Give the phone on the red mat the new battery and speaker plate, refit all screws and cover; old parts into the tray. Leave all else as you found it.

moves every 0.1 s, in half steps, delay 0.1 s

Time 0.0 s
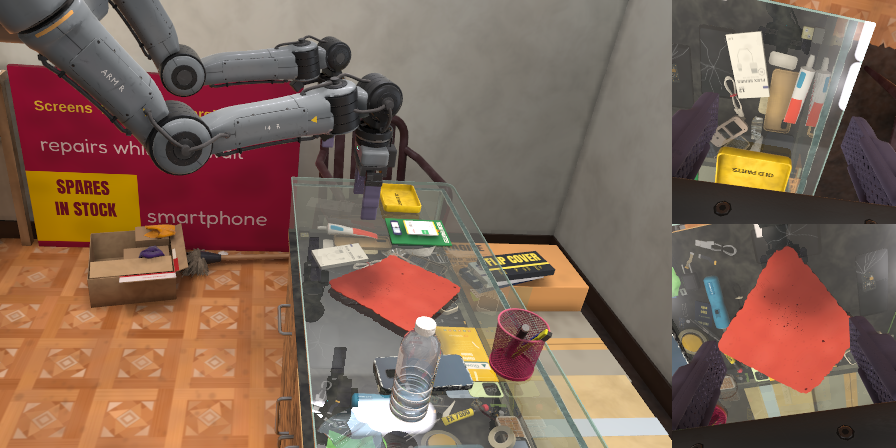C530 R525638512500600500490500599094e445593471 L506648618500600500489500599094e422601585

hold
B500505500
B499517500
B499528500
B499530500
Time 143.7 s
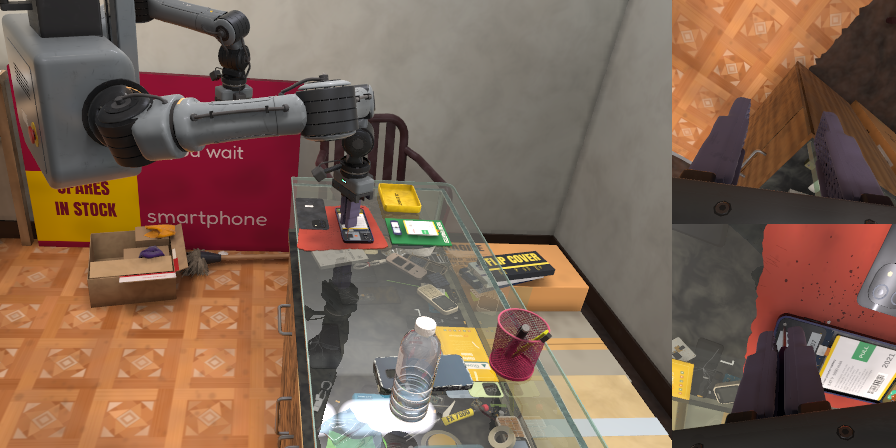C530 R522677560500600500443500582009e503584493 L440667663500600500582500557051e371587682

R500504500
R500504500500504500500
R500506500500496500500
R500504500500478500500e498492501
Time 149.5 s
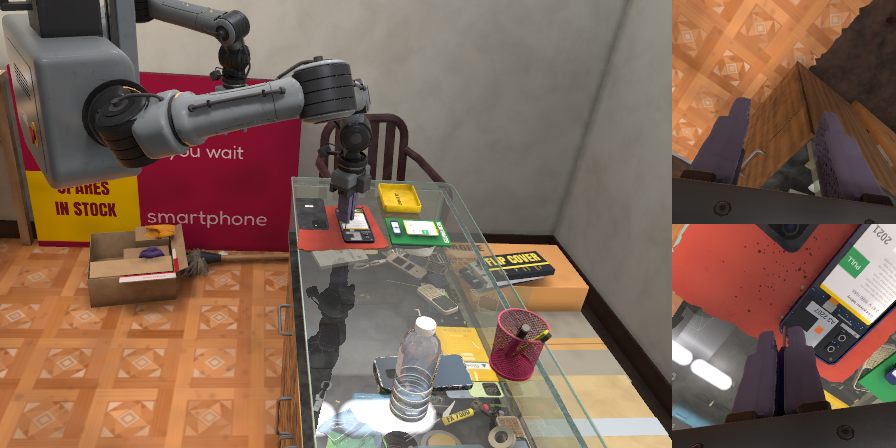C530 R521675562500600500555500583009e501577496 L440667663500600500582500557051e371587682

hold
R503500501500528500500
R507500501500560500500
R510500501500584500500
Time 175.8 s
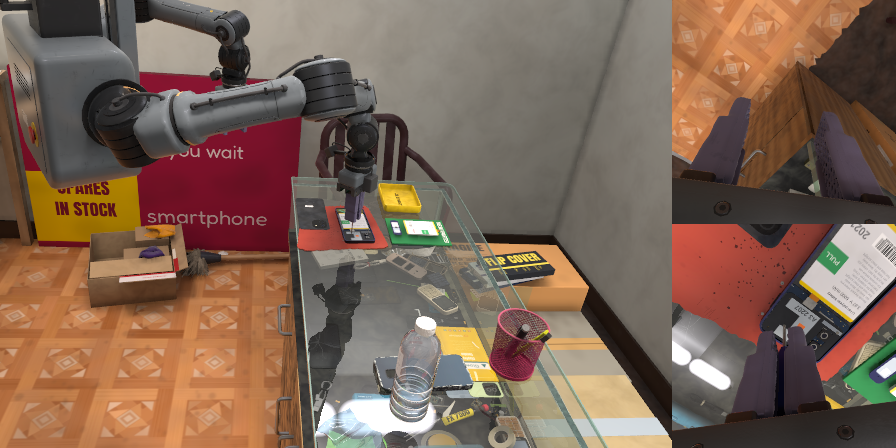C530 R523675565500600500555500583009e502578499 L440667663500600500582500557051e371587682

R488512502
R500512500
R505510502500498500500
R507504501
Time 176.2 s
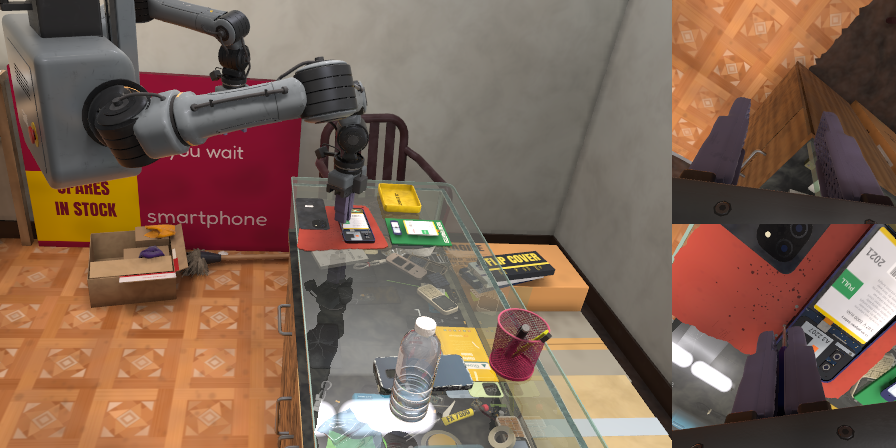C530 R519677565500600500555500583009e502579499 L440667663500600500582500557051e371587682

R507500501
R505496502
R505494502
R503486501
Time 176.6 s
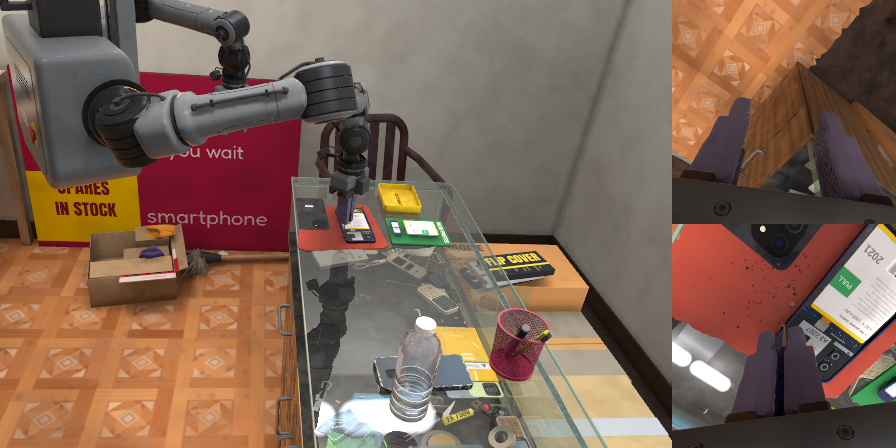C530 R520678566500600500555500584009e502579500 L440667663500600500582500557051e371587682

R500480500
R500486500
hold
hold
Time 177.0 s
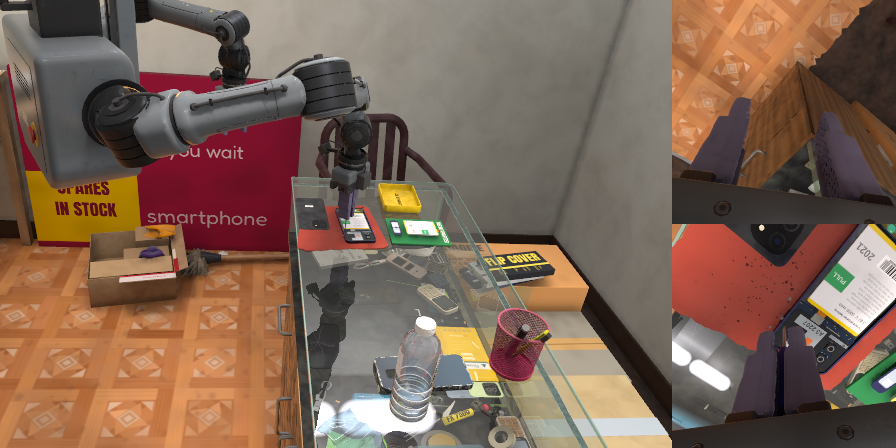C530 R521675566500600500555500584009e501578500 L440667663500600500582500557051e371587682

R503500501500530500500
R505500502500560500500
R509500504500584500500
R511500503500604500500e504514502
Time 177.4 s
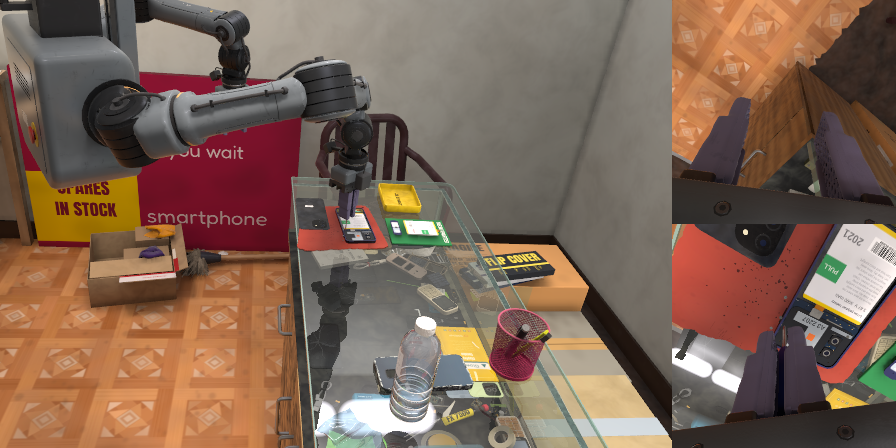C530 R521675566500600500572500569009e502579500 L440667663500600500582500557051e371587682

R511500503500610500500
R510500506500610500500
R512502505500612500500e502506503
R511500503499612498500e499498507
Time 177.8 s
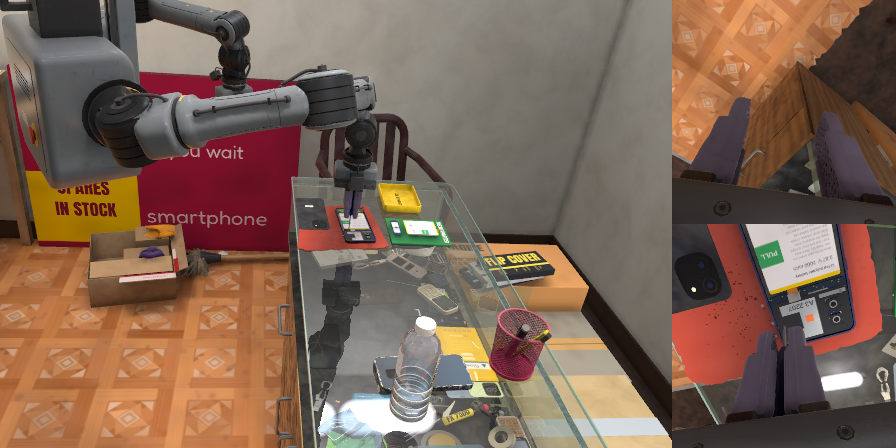C530 R524675567500600500600500495009e503583500 L440667663500600500582500557051e371587682

R512498505499610498500e501504506
R511502503500612500500e499500507
R512500505500612500500e500502504
R512498505500612500500e499498507
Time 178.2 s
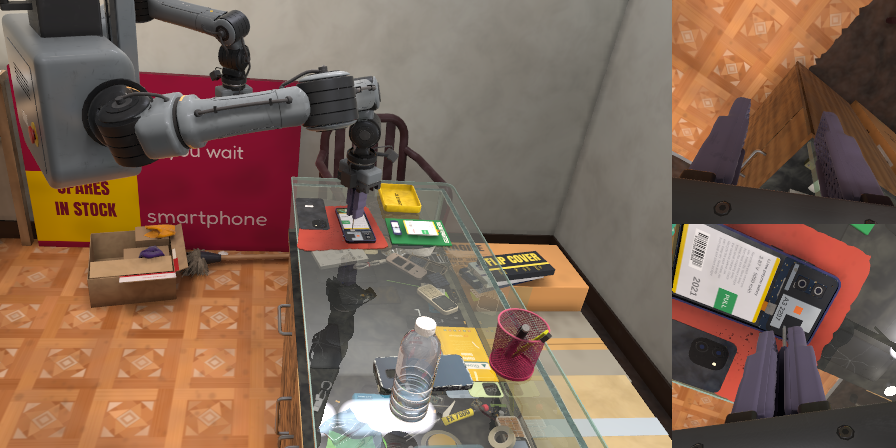C530 R526675568500600500561500421009e503583502 L440667663500600500582500557051e371587682

R509500504500612500500e499498507
R510500506500612500500e500504509
R511502503500612500500e499502507
R511500503499610498500e500504509
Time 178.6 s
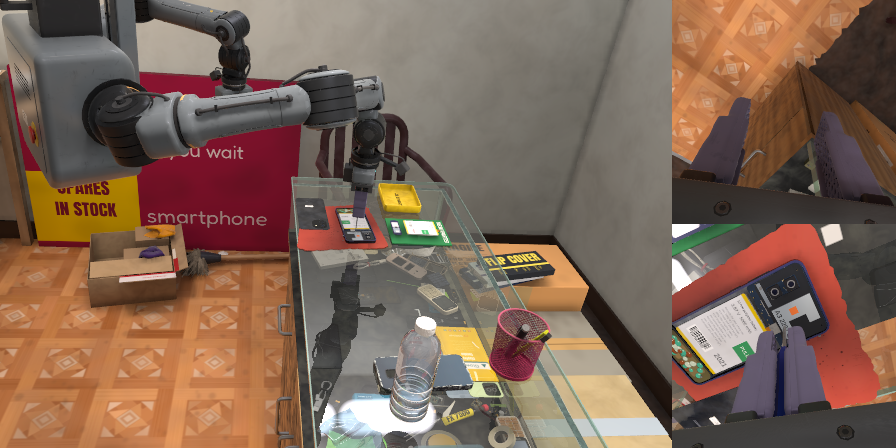C530 R529675569500600500479500402009e503584503 L440667663500600500582500557051e371587682

R514498504499612498500e499500507
R512500505500612500500e499500507
R512500505500612500500e499500507
R509500504500612500500e500504509
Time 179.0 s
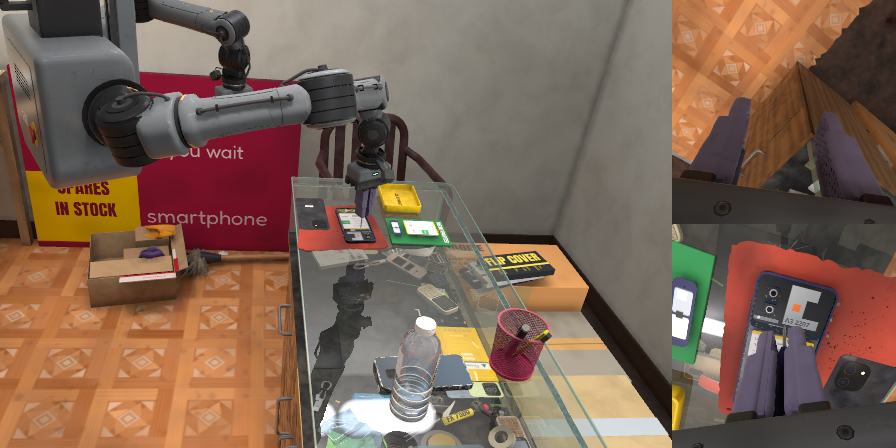C530 R531675570500600500412500452009e503584505 L440667663500600500582500557051e371587682

R509500504500610500500e499500507
R511502503500610500500e499502507
R512500505502612499500e500504509
R512500505500612500500e499504507
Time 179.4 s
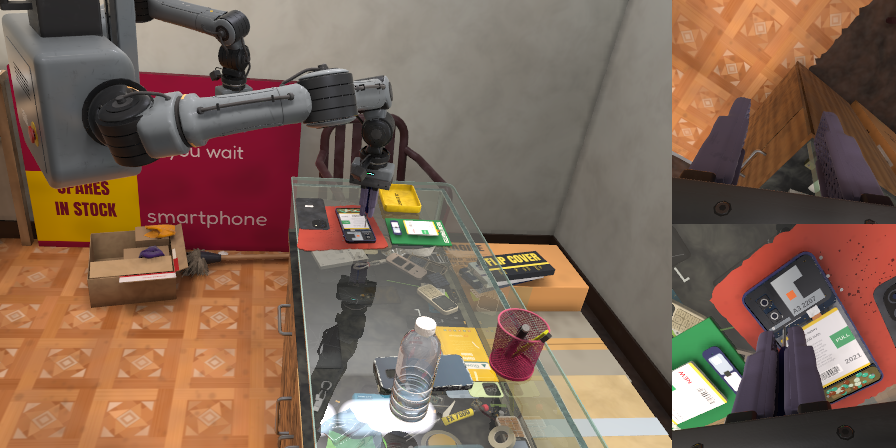C530 R533675570500600500403500524009e503584507 L440667663500600500582500557051e371587682

R509500504500606500500e501508506
R508504502500594500500e503514501
R505510502500560500500
R503514501500526500500
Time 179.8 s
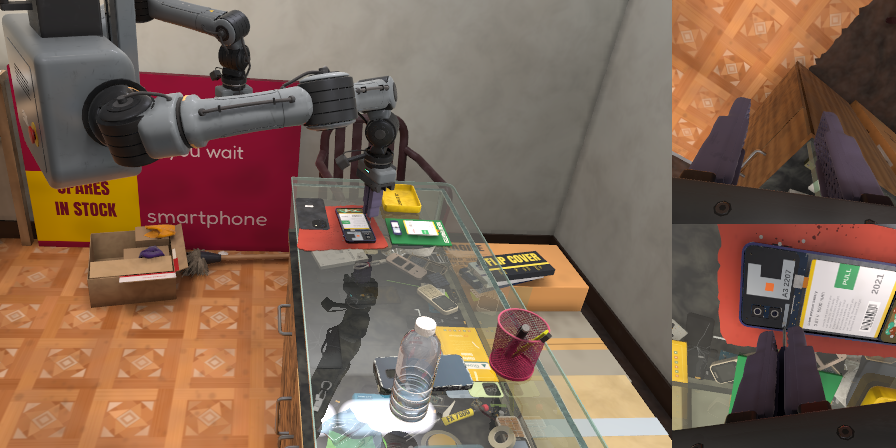C530 R536675571500600500460500591009e503586508 L440667663500600500582500557051e371587682

R501510502
R501508502
R502506499
R500506500
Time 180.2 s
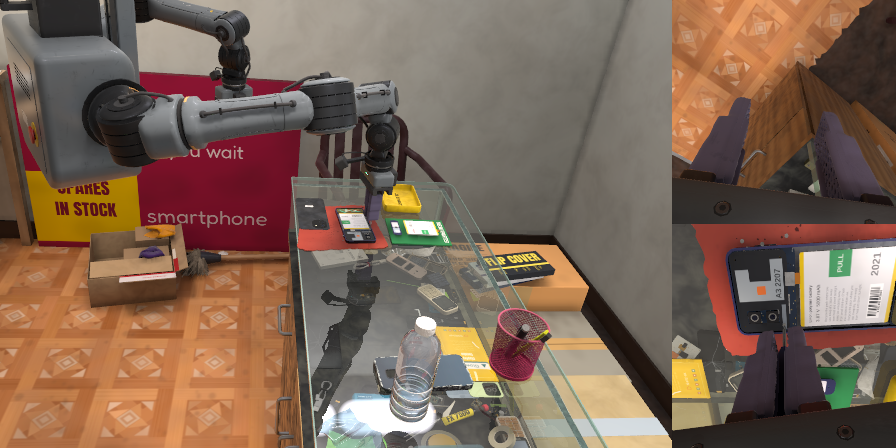C530 R536678571500600500470500596009e504588509 L440667663500600500582500557051e371587682

hold
hold
hold
hold
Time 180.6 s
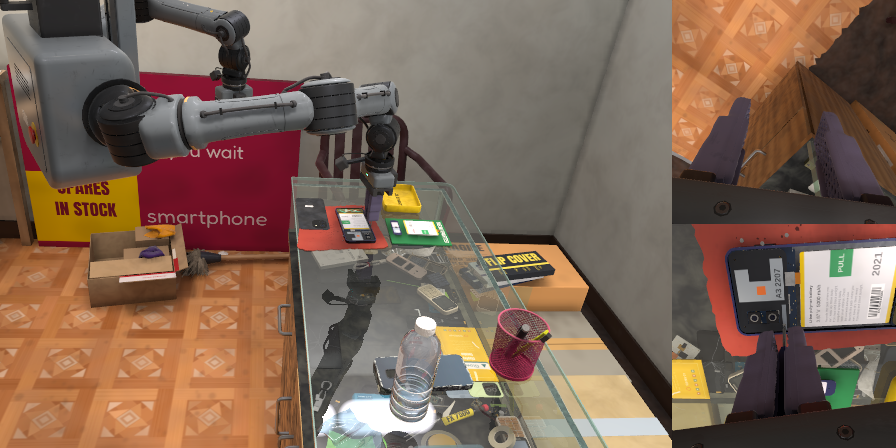C530 R536678571500600500470500595009e504588509 L440667663500600500582500557051e371587682

hold
hold
hold
R499504498500478500500
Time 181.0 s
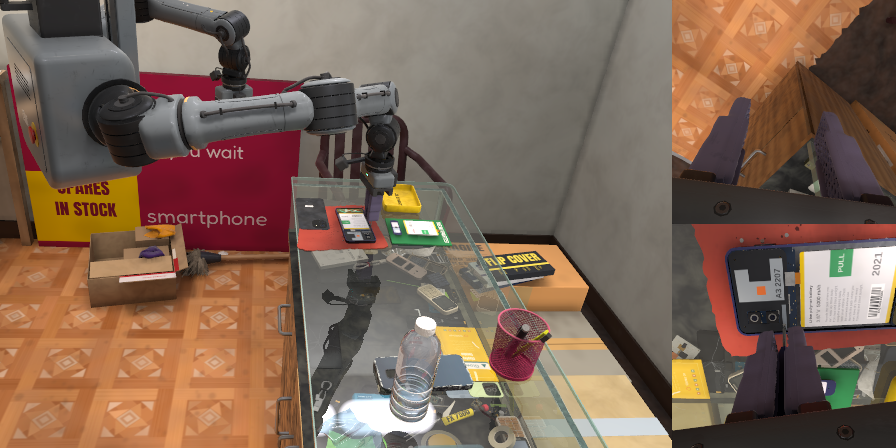C530 R537678571500600500470500595009e504588509 L440667663500600500582500557051e371587682

R499504498500452500500
R501504497500430500500
R502504499500414500500e496482505
R500504500499398498500
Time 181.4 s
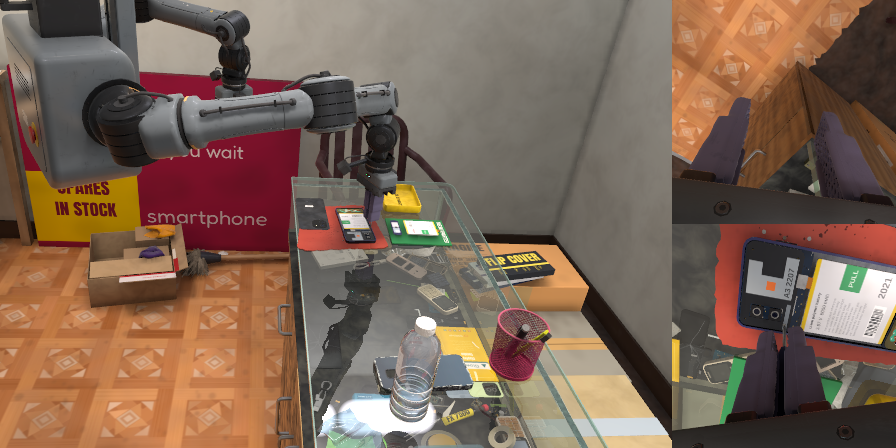C530 R537678571500600500448500586009e503587509 L440667663500600500582500557051e371587682

R500504500499388498500
R499504498500382500500e493476511
R499504498500382500500e494482510
R499504498500382500500
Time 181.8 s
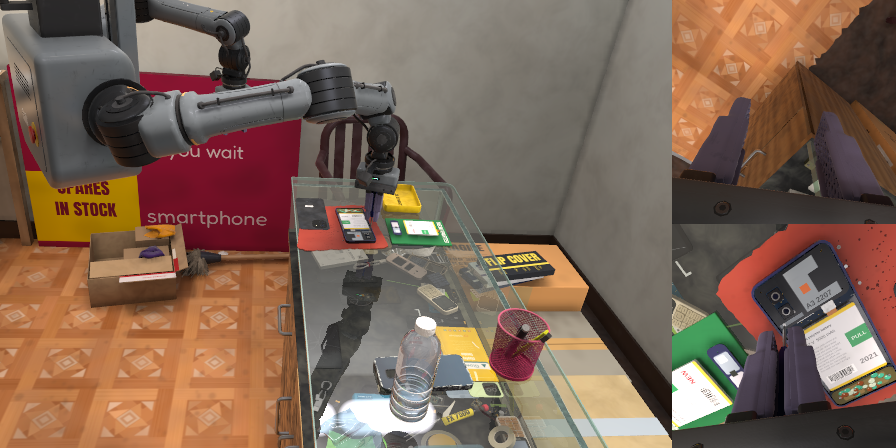C530 R537678571500600500401500512009e502582511 L440667663500600500582500557051e371587682

R500504500500382500500e500500504
R500504500499380498500e502506503
R500504500500380500500e501504502
R500504500500382500500e502504499
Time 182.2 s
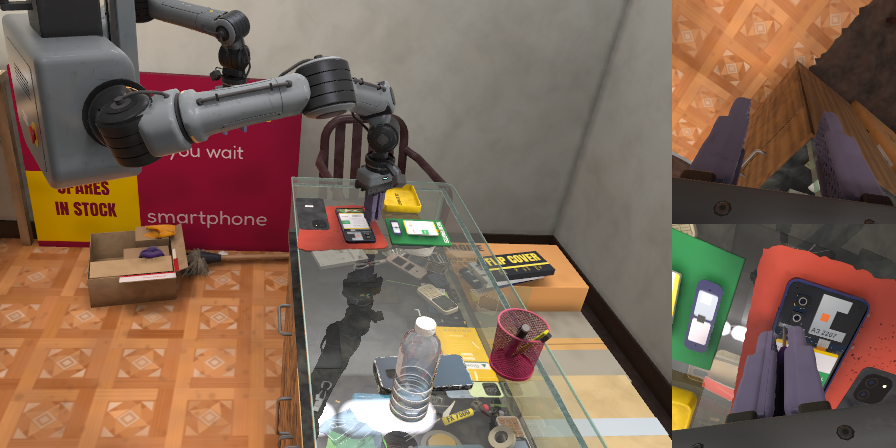C530 R537678571500600500429500430009e502581511 L440667663500600500582500557051e371587682

R499504498500382500500
R499504498500382500500e500500500
R497504499500380500500e502506499
R497504499500380500500e502506499
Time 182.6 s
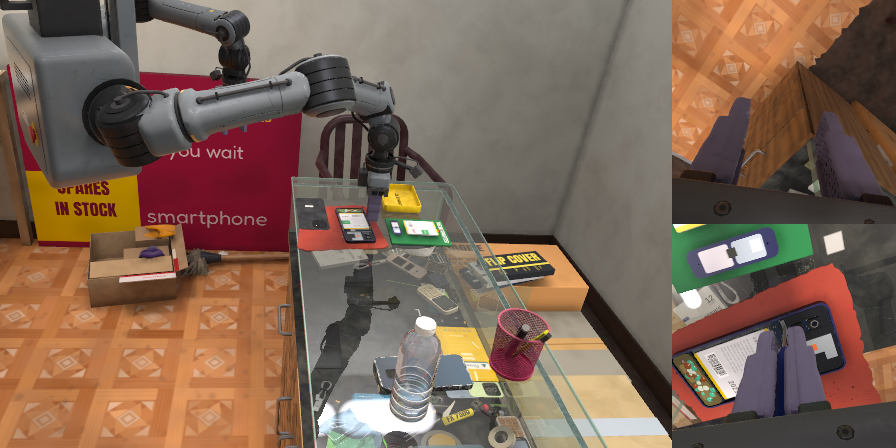C530 R537678572500600500510500401009e502581511 L440667663500600500582500557051e371587682

R497504499500382500500e501502502
R497504499498382501500e501504502
R499504498498382501500e500502500
R499504498500382500500e500500500
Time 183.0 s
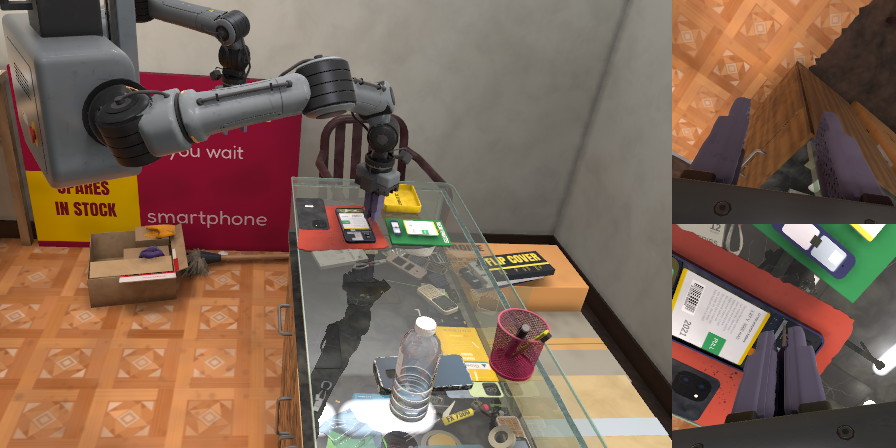C530 R537678572500600500584500446009e502581512 L440667663500600500582500557051e371586682

R499504498500384500500e500500496
R499504498500392500500e502506499
R499504498500408500500e503510498
R499504498500446500500
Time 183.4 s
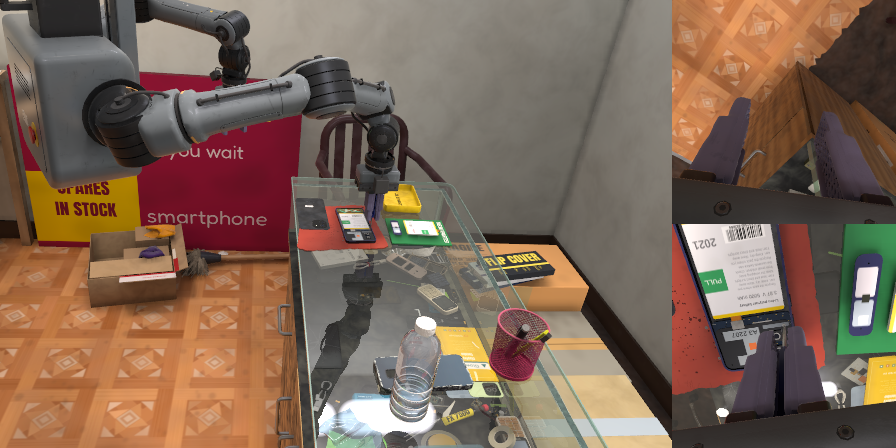C530 R537678572500600500596500529009e502581511 L440667663500600500582500557051e371587682

R499504498500482500500
hold
hold
hold
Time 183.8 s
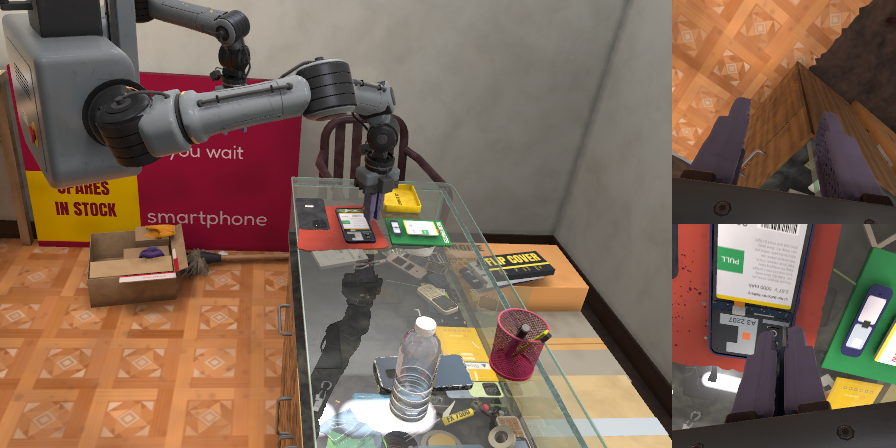C530 R537678572500600501586500551009e502582511 L440667663500600500582500557051e371587682

hold
hold
hold
R499498498
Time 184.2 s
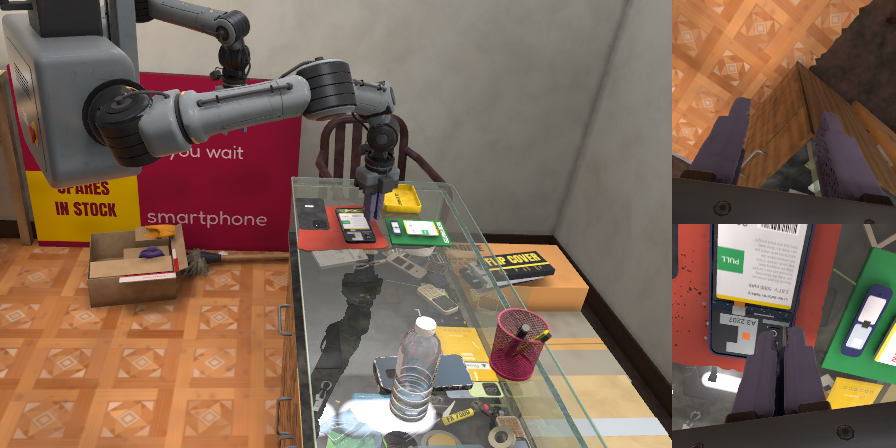C530 R537678572500600501586500551009e502582511 L440667663500600500582500557051e371587682

R499492498500506500500
R500492500500548500500
R503496501500594500500
R502500499498614501500
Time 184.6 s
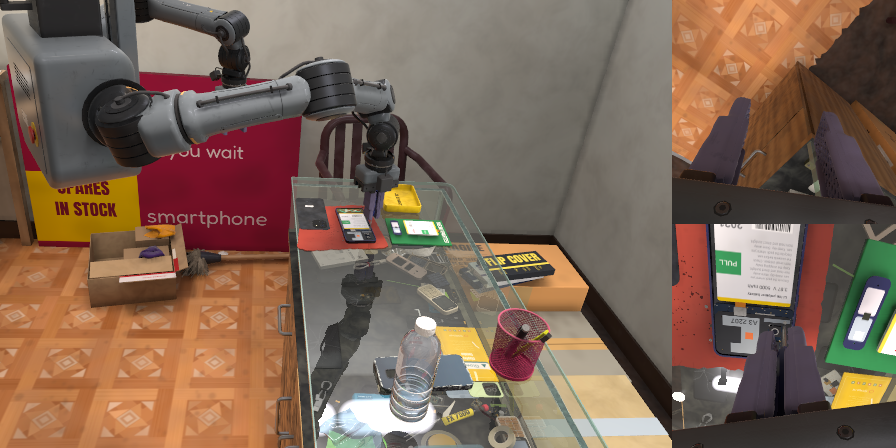C530 R537677572500600501593500536009e502582510 L440667663500600500582500557051e371587682

R500500500500616500500
R500500500499616498500e502508499
R501500497500618500500e499496503
R500498500500618500500e499496498
